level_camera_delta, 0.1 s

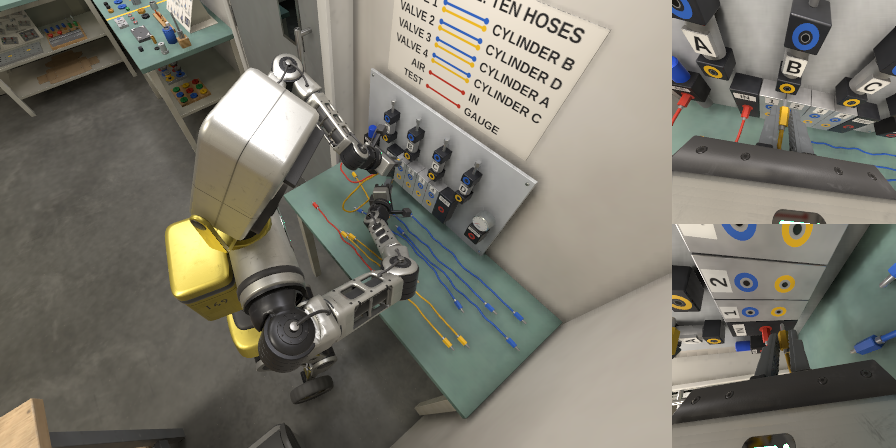R 145 887 720, 30 24 92, 19 93 -30, 14. L 153 760 712, 64 61 46, 58 0 -81, 14. Base. Camera 986, -4 84 53, 100 5 0

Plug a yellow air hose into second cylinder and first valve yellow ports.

R503500500500500500486 L503501501500500500486 B500500500
